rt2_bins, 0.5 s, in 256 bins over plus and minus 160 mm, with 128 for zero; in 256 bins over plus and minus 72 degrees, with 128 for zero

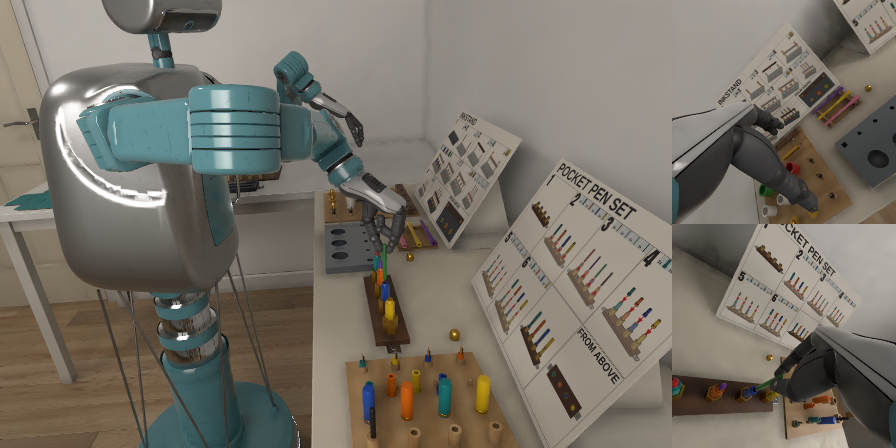R 472 -227 145, 0 0 -100, 87 -49 0, 0, tips 15 37 124, 17 54 125, 7 45 63. L 409 238 225, 0 0 -100, -100 0 0, 96, tips 15 12 123, 21 -106 124, 4 -106 125. Base. Camera 388 -909 492, 0 92 -40, 100 -3 -7

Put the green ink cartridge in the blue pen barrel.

0 128 128 123 128 128 128 255 128 128 128 128 128 128 128 128 128 128 128 128 128 128 128 0 128 128 128 128 128 128 128 128 128 128 128 128
